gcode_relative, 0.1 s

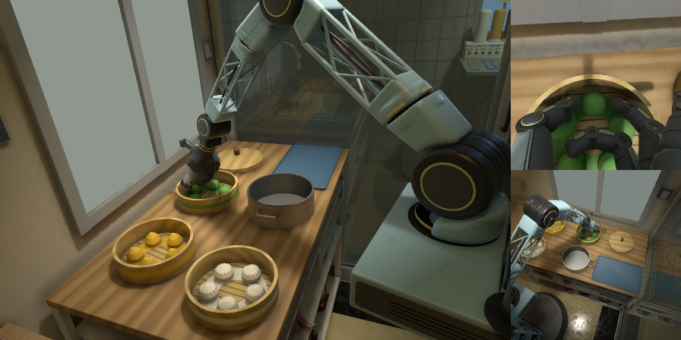R 888 -86 50, 48 1 -88, 8 -100 3, 54, tips 0 -39 176, 30 126 156, 0 38 178, -30 -25 119. Camera 11 672 654, 55 -70 -45, -81 -58 -8

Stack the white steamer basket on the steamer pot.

G91 G1 X-3.6 Y-0.5 Z20.6 A0.1 B0.8 C-0.5 S53.5
